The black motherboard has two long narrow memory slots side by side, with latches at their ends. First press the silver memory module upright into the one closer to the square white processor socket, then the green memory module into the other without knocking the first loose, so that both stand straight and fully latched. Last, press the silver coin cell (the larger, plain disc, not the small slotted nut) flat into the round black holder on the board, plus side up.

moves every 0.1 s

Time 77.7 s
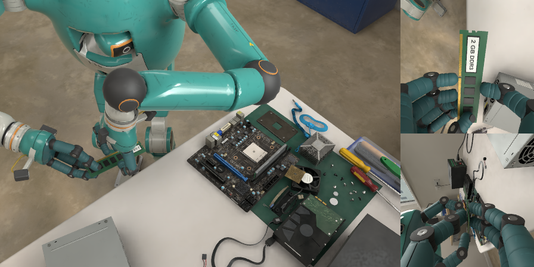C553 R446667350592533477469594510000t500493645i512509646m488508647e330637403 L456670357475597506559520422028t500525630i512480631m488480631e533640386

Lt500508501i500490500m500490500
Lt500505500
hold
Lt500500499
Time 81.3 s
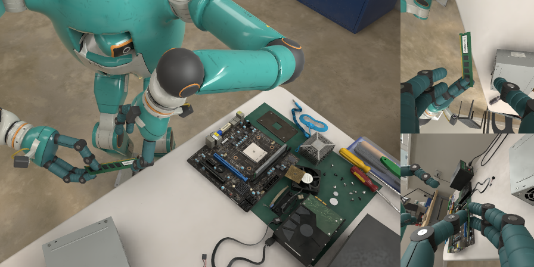C553 R446667350591527469462582458000t500493645i512509646m488508647e328640404 L468650352453588508532525408062t500545646i512466647m488466647e545632393

R500501500488497502500 L507502496497508508500t500491500i500513500m500512500
R500501499488498501500 L507503496497508508500t500489500i500506500m500506500
R500500500488498501500 L507504495497508509500t500488500i500506500m500506500
R500500500488498502500 L507507494497508508500t500488500
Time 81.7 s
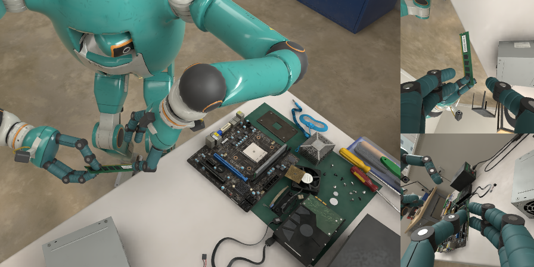C553 R446667350592523468462572443000t500493646i512509646m488508646e328645405 L471652350443582510517524404040t500533646i512476647m488476647e548636396

R500500500488498502500 L507509494497508508500t500498499i500503499
R499500500488498502500 L506511493498507508500t500497499i500504499m500504499
R499501500489498502500 L505513492498507508500i500501500m500501500
R500501500488498502500 L505515492497508508500t500495499i500502499m500502499
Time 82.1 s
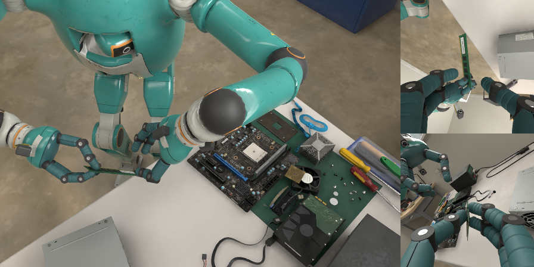C553 R446667350592520467462560429000t500493646i512509646m488508646e327649407 L473656347435575514503522402030t500527645i512480646m488480646e549641397

R500501500488498502500 L505517492497508509500i500501500
R500500500488498502500 L505517492497508509500
R500501500488498502500 L505517492497508508500t500499501i500499501m500498501
R500501500489498502500 L505516492497508508500i500501500m500499500
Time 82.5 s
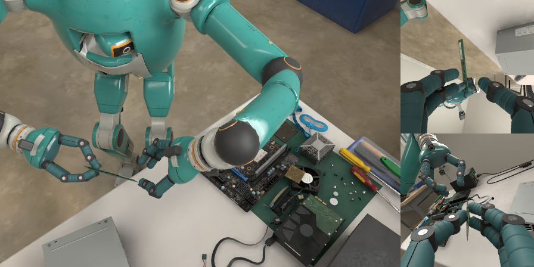C553 R446667350593517467462544419000t500493646i512509646m488508646e328655408 L476663344428567519489516402026t500524645i512480646m488481646e548647397

R500500500488498502500 L505516492497508508500t500499500m500501500
R500500500488497502500 L505516492497508508500t500498500i500499500m500499500
R500501500488497501500 L504517492498508508500
R500501500488498501500 L501517493498507508500
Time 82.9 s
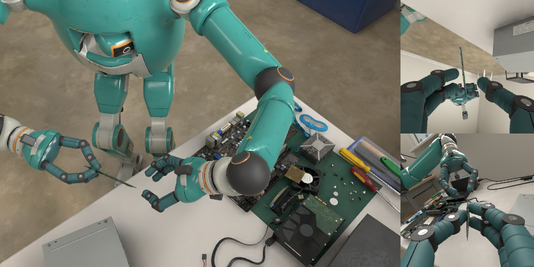C553 R446667350594514468465528411000t500493646i512509646m488508646e329663410 L478670340423558526475510404025t500522645i512480646m488480646e544653395

R499500500488498502500 L497517496497507507500
R500500500488498502500 L492517500498505505500
R500500500489498502500 L486517502499502502500
R500501500489498502500 L481517505
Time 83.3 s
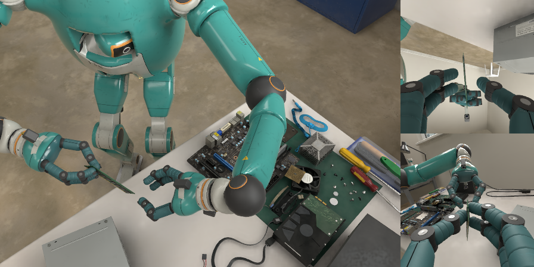C553 R446667350594511468467510406000t500493646i512509646m488508646e330669412 L474678340421553530468505406025t500522645i512479646m488480646e540658394

R499500499489498502500 L478516508
R500501500493499501500 L485510506500500500500
hold
L500501500
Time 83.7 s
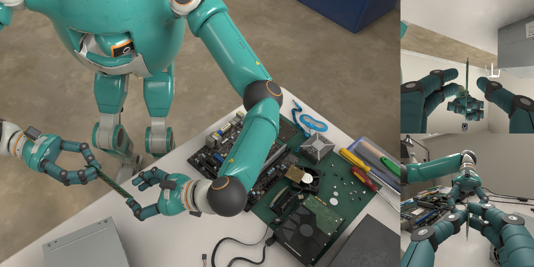C553 R446667350595509469469500405000t500493646i512509646m488508646e332672413 L468682342421553530467505406025t500522645i512479646m488480646e539661394

hold
hold
hold
L495503502501499500500
L489506505
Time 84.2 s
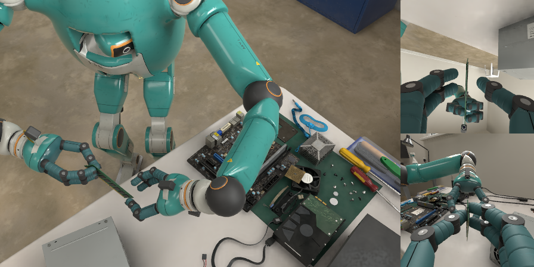C553 R446667350595509469469500405000t500493646i512509646m488508646e332672413 L467683343420553530468506405025t500522645i512479646m488480646e539662395

L486508506
L488507504
L493505502
hold
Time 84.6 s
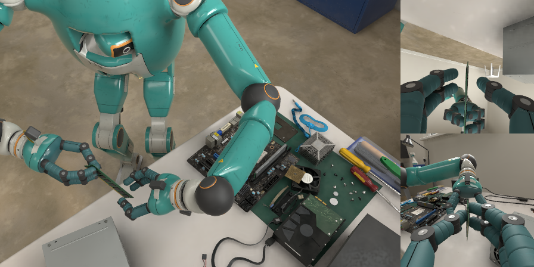C553 R446668350595509469469500405000t500493646i512509646m488508646e332672413 L462686344420553530468506405025t500522645i512479646m488480646e538664395

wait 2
Lt500496500i500505500m500504500
hold
Lt500496500i500505500m500505500
Lt500496500i500505500m500505500
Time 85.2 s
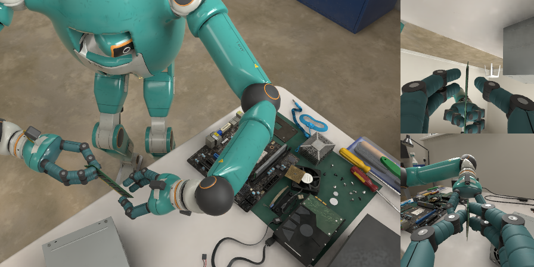C553 R446667350595509469469500405000t500493646i512509646m488508646e332672413 L462686344420552530468506405018t500518645i512484647m488483646e538664395

Lt500496500i500505500m500504500
Lt500496500i500505500m500505500
Lt500496500i500505500m500505500
Lt500496500i500505500m500505500
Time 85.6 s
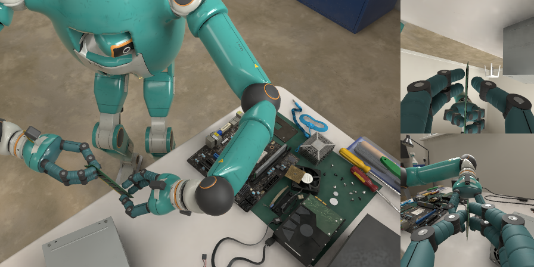C553 R446667350595509469469500405000t500493646i512509646m488508646e332672413 L462686344420552530468506405008t500514645i512489647m488488646e538664395

Lt500496500i500505500m500505500
Lt500496500i500505500m500505500
Lt500496500i500504500m500505500
Lt500496500
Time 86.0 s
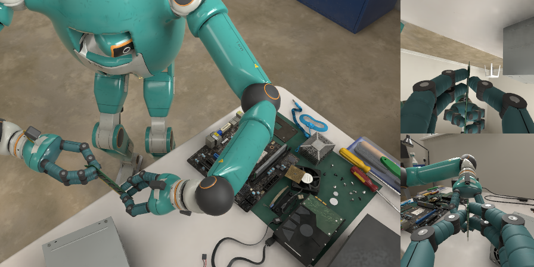C553 R446667350595509469469500405000t500493646i512509646m488508646e332672413 L462686344420553530468506405000t500510646i512494647m488494647e538664395

Lt500496498i500504498m500503498
Lt500492495i500507496m500506496
Lt500488493i500510494m500509495
Lt500489494i500509495
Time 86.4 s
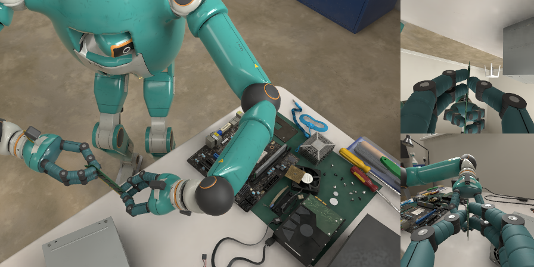C553 R446668350595509469469500405000t500493646i512509646m488508646e332672413 L462686344420553530468506405000t500508644i512495646m488495646e538664395

Lt500489495i500509496
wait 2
Rt500506497i500496498m500494497
Rt500499500i500499500m500499500
Rt500498500i500502500m500501500
Rt500498500i500503500m500503500
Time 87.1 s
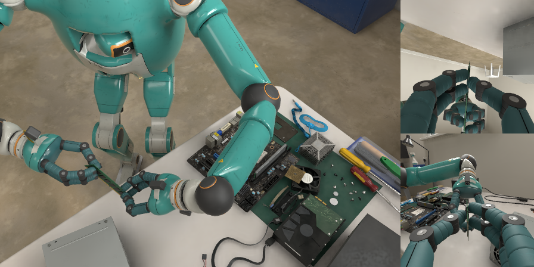C553 R446667350595509469469500405001t500491646i512509647m488509647e332672413 L462686344420553530468506405000t500508644i512495646m488494646e538664395

Rt500497500i500504500m500504500
Rt500491500i500508500m500508500
Rt500491500
hold
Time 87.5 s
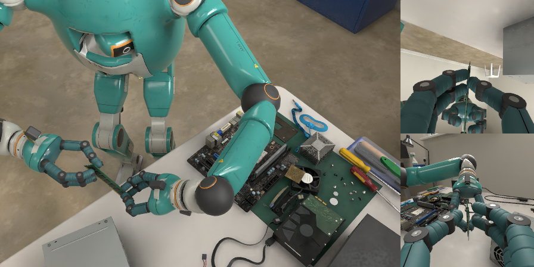C553 R446667350595509469469500405015t500484646i512516646m488515647e332672413 L462686344420553530468506405000t500508644i512495646m488494646e538664395

Ri500502500
hold
hold
hold
R492499503 L508495498
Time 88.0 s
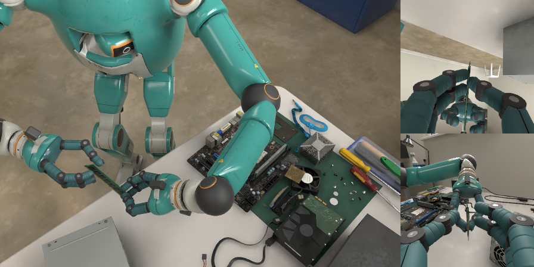C553 R445667350595509469469500405020t500481646i512518646m488518647e332672413 L463686344420552530468506405000t500508644i512495646m488494646e538664395

R484498505 L517491496501499499500
R477498506 L525491499502497497500
R473499507 L531495505503495495500
R467499508 L539500512506493492500
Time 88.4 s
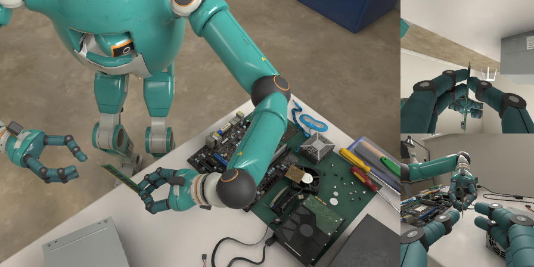C553 R435667353595509469468500405020t500481646i512518646m488518647e326673419 L475683345422556528474511404000t500508644i512495646m488494646e544660398

R461498507 L545503517508490489500
R458498507e481502527 L547505519509489488500
R459499507e483500526 L548505520509489488500
R474500505e490501517 L548504520509489488500
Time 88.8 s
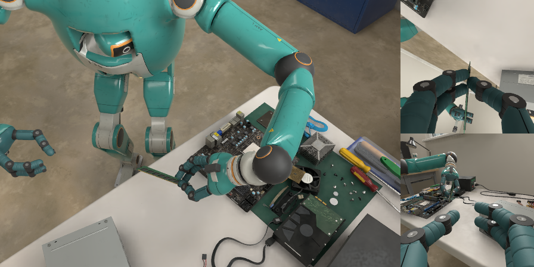C553 R417666356594509468468500405020t500481646i512518646m488518647e317674431 L496685353428566523494527404000t500508644i512495646m488494646e558654409

R492500501e498501505 L548504520509489488500
Re501501499 L549504519509489488500
L548502519509490488500
R500500500 L548502520509490488500
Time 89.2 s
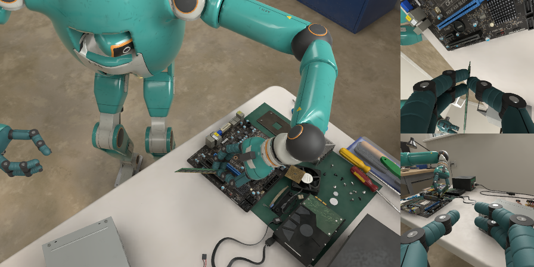C553 R417666356595509469469500405020t500481646i512518646m488518647e317675432 L518686362438575521516539409000t500508644i512495646m488494646e568643421

L548502519509489488500
L548504519509489488500
L548505519509489487500
L548505519509489487500
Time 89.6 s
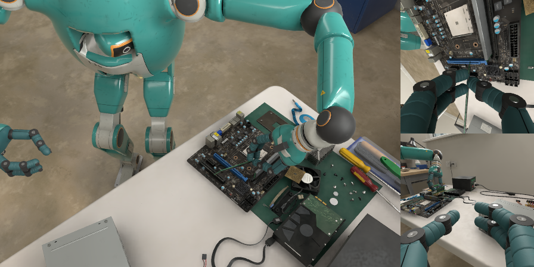C553 R417666356595509469469500405020t500481646i512518646m488518647e317675432 L539688370449583522539545420000t500508644i512495646m488494646e572630431

L548507519509489488500
L546509518509489488500
L543510517508489488500
L534512515507492490500
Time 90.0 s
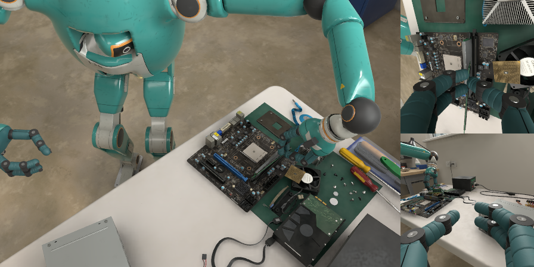C553 R417666356595509469469500405020t500481646i512518646m488518647e317675432 L559692378460588525559546434000t500508644i512495646m488494646e573622435

L522514512505495494500
L508517509502497497500
L498517506
L496510504
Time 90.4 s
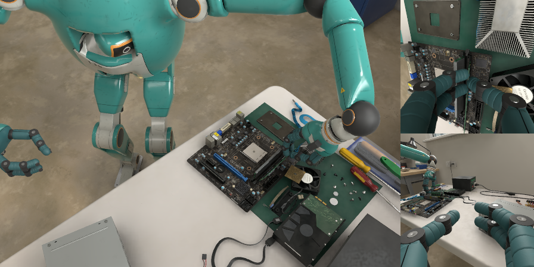C553 R417666356595509469469500405020t500481646i512518646m488518647e317675432 L562699382462589526563545437000t500508644i512495646m488494646e573621436

hold
L500500500
hold
hold
L499501500501500500500
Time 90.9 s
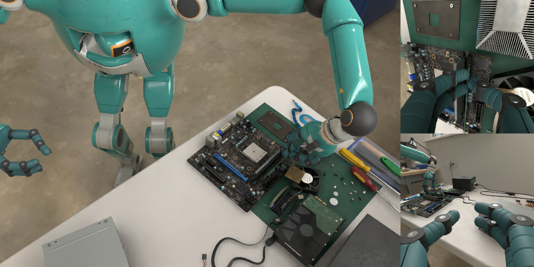C553 R417666356595509469469500405020t500481646i512518646m488518647e317674432 L562699382462589526563545437000t500508644i512495646m488494646e573621436

L499503501502500500500
L499503501502499500500
L499503501502499501500
hold
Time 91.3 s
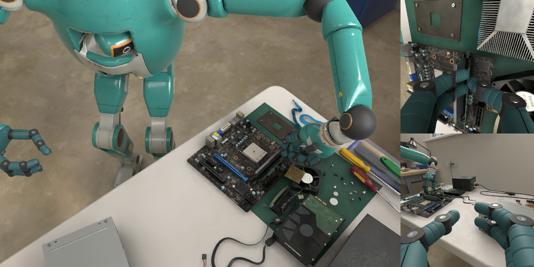C553 R417666356595509469469500405020t500481646i512518646m488518647e317674432 L561701383461588529563548439000t500508644i512495646m488494646e573624436

L500501500501500500500
hold
hold
hold
L500500501
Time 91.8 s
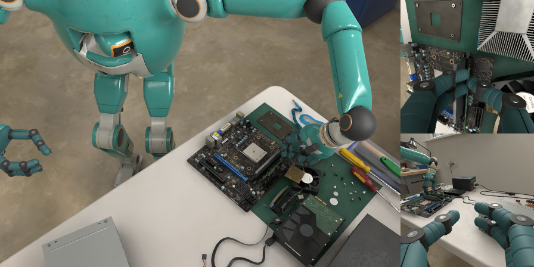C553 R417666356595509469469500405020t500481646i512518646m488518647e317674432 L561701383462588529563548439000t500508644i512495646m488494646e573624436

hold
L499501501
hold
L500501500
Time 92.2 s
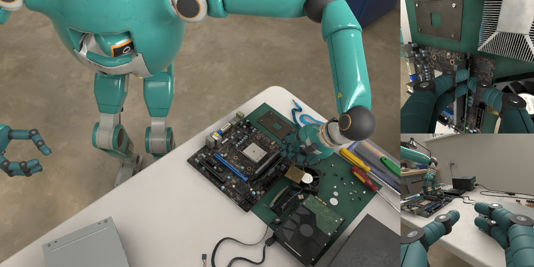C553 R417666356595509469469500405020t500481646i512518646m488518647e317675432 L561701383462588529563548439000t500508644i512495646m488494646e573624436

L500501500
L499501501
hold
L500501500
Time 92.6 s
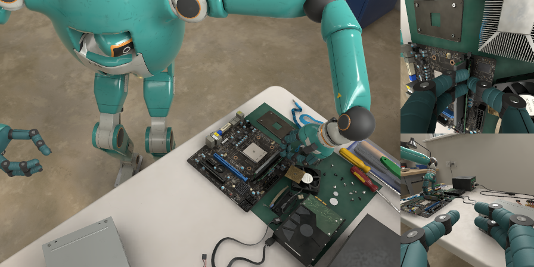C553 R417666356595509469469500405020t500481646i512518646m488518647e317675432 L561701383462588529563548439000t500508644i512495646m488494646e573624436

hold
hold
L501500501
L502500502
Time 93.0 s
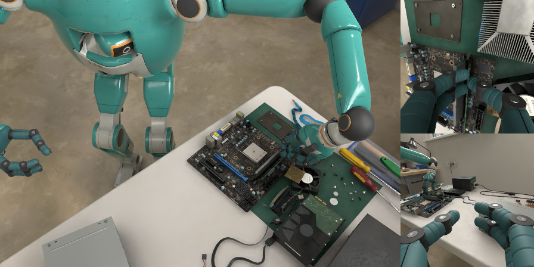C553 R417666356595509469469500405020t500481646i512518646m488518647e317675432 L561702384462588529563548439000t500508644i512495646m488494646e573624436

hold
L501500501
hold
L500500500501501499500
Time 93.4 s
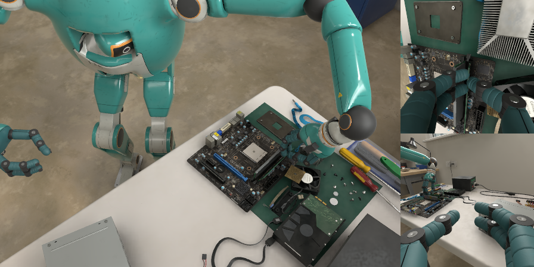C553 R416666356595509469469500405020t500481646i512518646m488518647e317675432 L561702384462588529563548439000t500508644i512495646m488495646e573623436

L499501500502501498500
L499501499502501498500
hold
L499502500502501499500
